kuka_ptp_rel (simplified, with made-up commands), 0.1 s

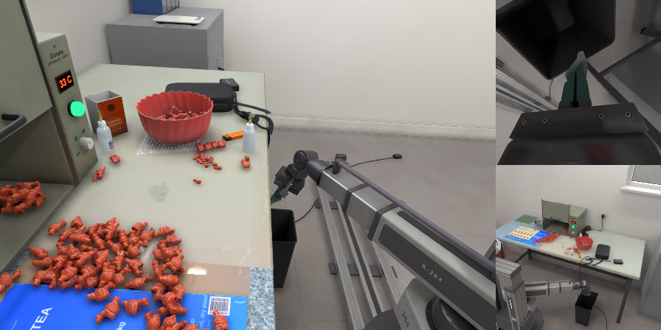R joints 58 82 92 15 -71 40, 426 -513 446, 38 -16 -91, 91 -14 40, 2. Torso joints 143. Camera 547 382 1148, 0 -84 -55, -100 -3 5

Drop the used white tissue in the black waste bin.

GRIP(5.2)
SET_torso({t1 -9.8})
